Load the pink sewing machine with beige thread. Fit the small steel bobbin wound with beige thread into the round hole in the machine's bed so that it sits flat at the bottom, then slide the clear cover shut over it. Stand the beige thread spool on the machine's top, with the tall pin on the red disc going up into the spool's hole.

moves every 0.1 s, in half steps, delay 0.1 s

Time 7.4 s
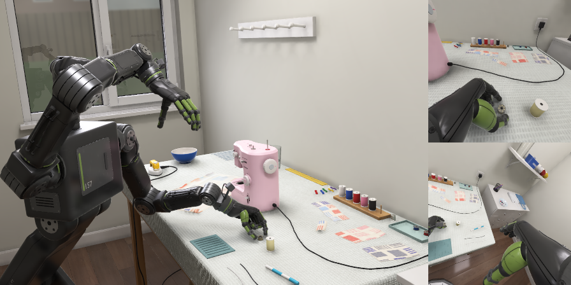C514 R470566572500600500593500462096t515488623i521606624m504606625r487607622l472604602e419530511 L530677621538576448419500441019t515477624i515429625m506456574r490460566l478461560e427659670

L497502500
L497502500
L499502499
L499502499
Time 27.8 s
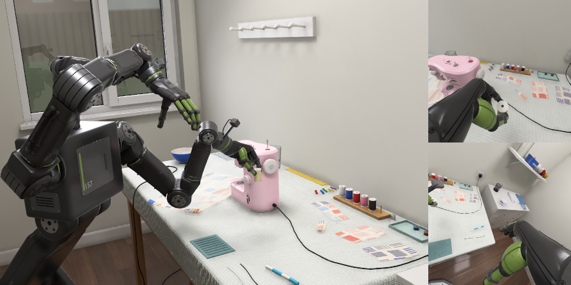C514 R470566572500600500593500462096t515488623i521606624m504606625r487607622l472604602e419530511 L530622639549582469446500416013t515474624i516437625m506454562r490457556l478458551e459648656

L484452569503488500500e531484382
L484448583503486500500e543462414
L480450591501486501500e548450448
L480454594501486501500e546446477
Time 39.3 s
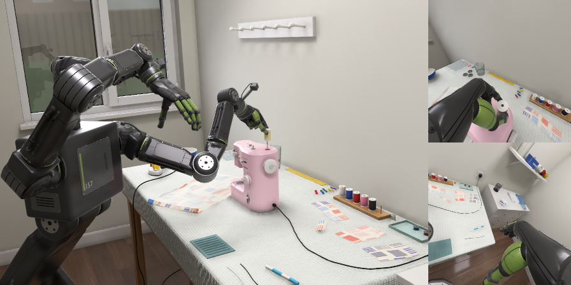C514 R470566572500600500593500462096t515488623i521606624m504606625r487607622l472604602e419530511 L546600691556582486476500403012t515472624i516436626m506454562r490457556l478458551e485616628

hold
hold
hold
hold
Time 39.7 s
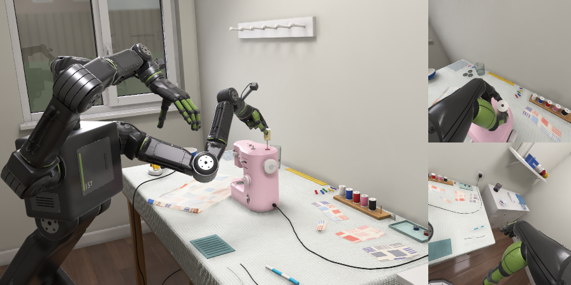C514 R470566572500600500593500462096t515488623i521606624m504606625r487607622l472604602e419530511 L546600691556582486476500403012t515472624i516436626m506454562r490457556l478458551e485616628

hold
L497494500
L497492500
L494492500
hold
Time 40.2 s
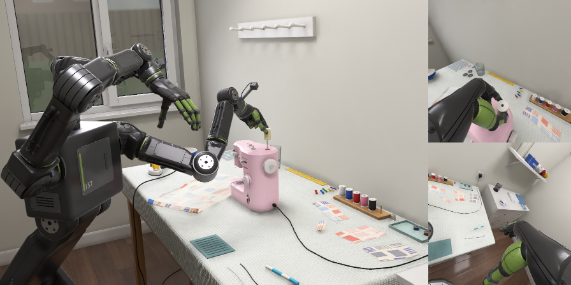C514 R470566572500600500593500462096t515488623i521606624m504606625r487607622l472604602e419530511 L546600691556582486476500403012t516472624i516436626m506454562r490457556l478458551e485615629

L496496501
L496500501
hold
L497500497
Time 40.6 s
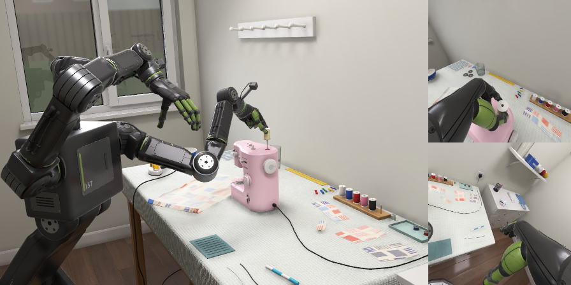C514 R470566572500600500593500462096t515488623i521606624m504606625r487607622l472604602e419530511 L545600692556582486476500403012t516472624i516436626m506454562r490457556l478458551e485615629

L497500497
L497502500501500499500
hold
L496500498
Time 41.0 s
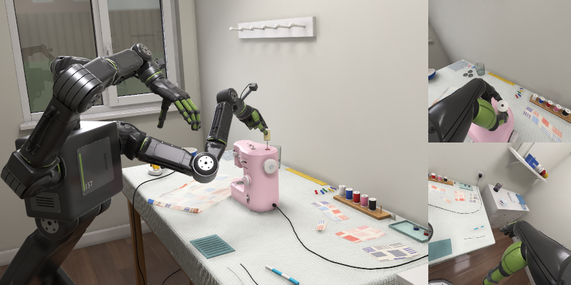C514 R470566572500600500593500462096t515488623i521606624m504606625r487607622l472604602e419530511 L545601692556582486476500403012t516472624i516436626m506454562r490457556l478458551e485616628

L497502497
L497504497
L499504499
L497506500
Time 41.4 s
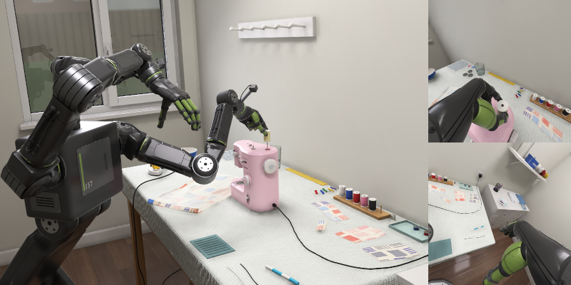C514 R470566572500600500593500462096t515488623i521606624m504606625r487607622l472604602e419530511 L545602691556582486476500403012t516472624i516436626m506454562r490457556l478458551e484617628

L496508498
L496508498
L497508500
L497508500
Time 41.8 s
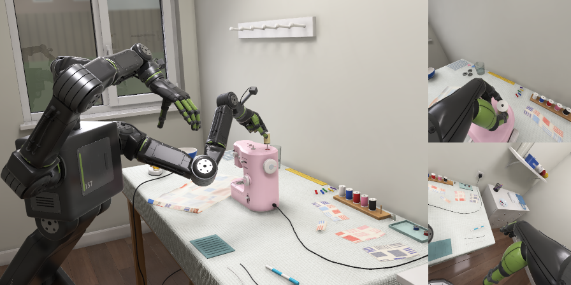C514 R470566572500600500593500462096t515488623i521606624m504606625r487607622l472604602e419530511 L545604691556582486476500403012t516472624i516436626m506454562r490457556l478458551e484619628

L497508500
L499508499
L497506497
L496506498
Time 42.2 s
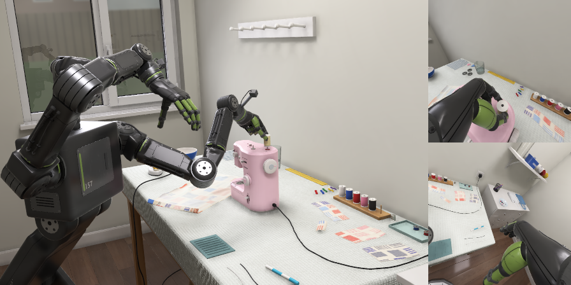C514 R470566572500600500593500462096t515488623i521606624m504606625r487607622l472604602e419530511 L546607692556582486476500403012t516472624i516436626m506454562r490457556l478458551e483620627

L496508498
L499510499e494514508
L499508499e494518514
L497504500e494516514
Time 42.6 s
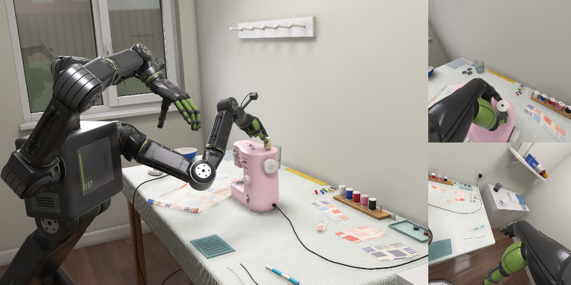C514 R470566572500600500593500462096t515488623i521606624m504606625r487607622l472604602e419530511 L546609692556582486476500403012t516472624i516436626m506454562r490457556l478458551e482623628

L496502498e495512513
L496500498
L497502500
L499504499
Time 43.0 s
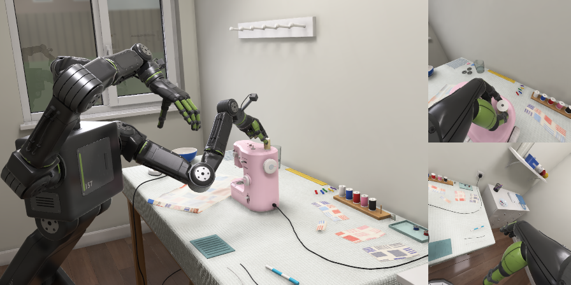C514 R470566572500600500593500462096t515488623i521606624m504606625r487607622l472604602e419530511 L545610692556582487476500403012t516472624i516436626m506454562r490457556l478458551e481625630

L499506499
L497496500
hold
L499498499
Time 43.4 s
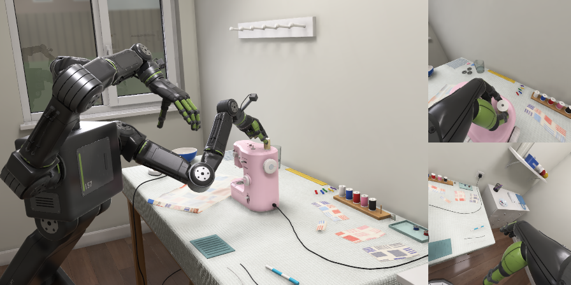C514 R470566572500600500593500462096t515488623i521606624m504606625r487607622l472604602e419530511 L545610692556582486476500403012t516472624i516436626m506454562r490457556l478458551e481625630

hold
hold
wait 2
Lt500490497i500510497
Lt500496499i500504499
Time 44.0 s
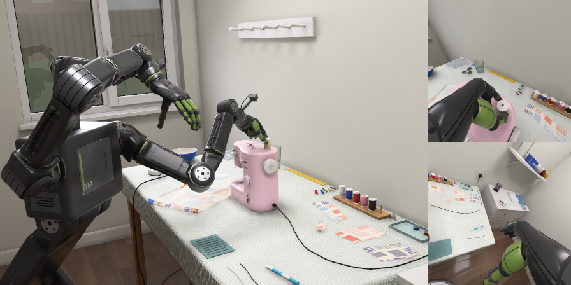C514 R470566572500600500593500462096t515488623i521606624m504606625r487607622l472604602e419530511 L545610692556582486476500403012t516472624i516436626m506454562r490457556l478458551e481625630

Lt500501500i500499500
Lt500503500i501497500
Lt500505500i501495500
Lt499509500i500490500m500501505r500502503l500501501
Lt499506500i499492500m500502507r500502506l501502505
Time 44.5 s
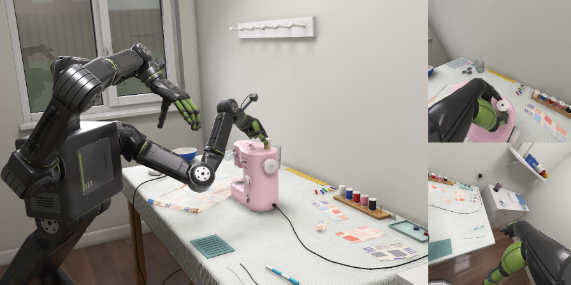C514 R470566572500600500593500462096t515488623i521606624m504606625r487607622l472604602e419530511 L545610692556582486476500403017t516475624i516433626m506454562r490457556l478458551e481625630

Lt499503500i499496500m500502507r500500505l500502504
L496494498t500503500i500497500m500500506r500500503l501502506
L487478501t500505500i500496500m500500505r500500502
L477460505t500504500r500500502l501501504
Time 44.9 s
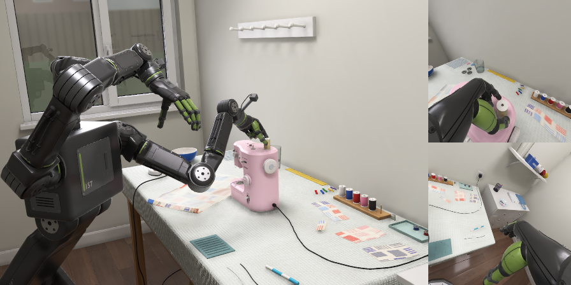C514 R470566572500600500593500462096t515488623i521606624m504606625r487607622l472604602e419530511 L545610692556582486476500403026t515482624i515425626m506457570r490458561l478460555e481625630

L454452509t500513500i500487500r500500502
L433452516t500511500r500500502
L420454519
L413458520r500501501e515466505
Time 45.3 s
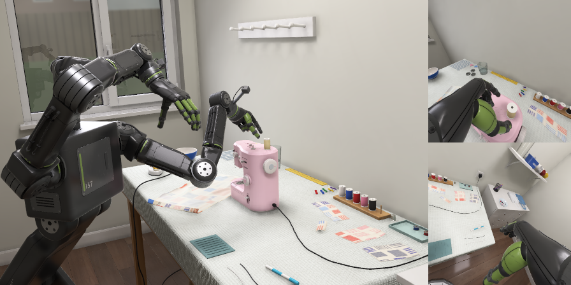C514 R470566572500600500593500462096t515488623i521606624m504606625r487607622l472604602e419530511 L536602694556582487476500403043t515493624i515413626m506457574r490459564l479461559e483621632

L416462520r500501501e520448490
L426466517e520440487
L443474512r500500501e516446488
L460482510e512456486
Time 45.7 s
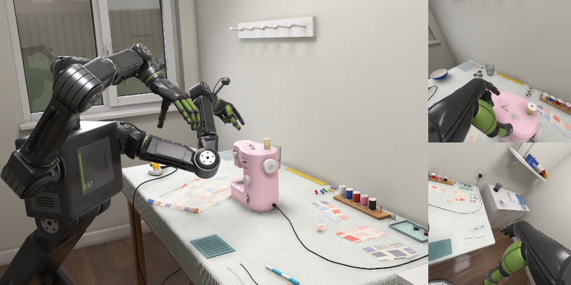C514 R470566572500600500593500462096t515488623i521606624m504606625r487607622l472604602e419530511 L519594698557581486476500403047t515496624i516411626m506457574r490460565l479461559e487611632

L477490505e506474492
hold
hold
hold
